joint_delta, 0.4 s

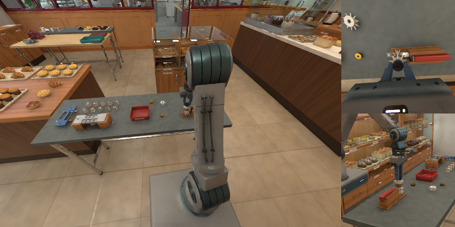R joints -7 24 -19 102 9 55 166, 546 -61 113, -1 0 -100, -2 -100 0, 29. Torso joints 466. Base. Camera 2 138 636, 66 -11 -74, -16 -99 0

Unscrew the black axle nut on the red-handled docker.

R516499521499489499406471 B500500500
